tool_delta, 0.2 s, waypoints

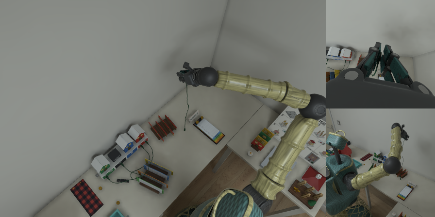R 99 954 751, -41 70 58, 81 0 58, 11. Camera 1568, 0 87 50, 100 0 0

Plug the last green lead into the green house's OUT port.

R453462492502499498489
